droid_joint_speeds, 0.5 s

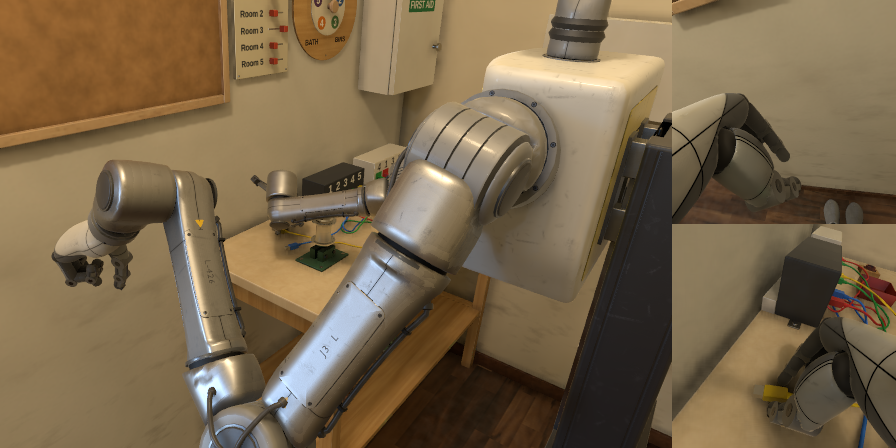R joints 46 10 -34 38 -8 -76 133, 793 -292 836, 38 0 -93, -1 -100 0, 11, tips 15 31 134, 17 70 136, 6 47 81, -11 43 72. L joints 13 32 1 128 23 -97 54, 573 372 1062, 14 -28 -95, -88 -47 1, 10, tips 16 -32 134, 16 -70 135, 7 -47 80, -11 -44 71. Torso joints 851. Base. Camera -107 741 1511, 51 -74 -43, -81 -59 5

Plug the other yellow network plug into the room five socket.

[0.00, 0.00, 0.00, 0.00, 0.00, 0.00, 0.00, 1.00, 0.005, 0.050, -0.018, 0.008, -0.050, -0.019, 0.000, 0.000, -0.010, 0.000, 0.001, -0.007, 0.00, 0.00, 0.00, 0.00, 0.00, 0.00, 0.00, 0.91, 0.000, 0.000, 0.000, 0.000, 0.000, 0.000, 0.000, 0.000, 0.000, 0.000, 0.000, 0.000, 0.000, 0.000, 0.000, 0.000]
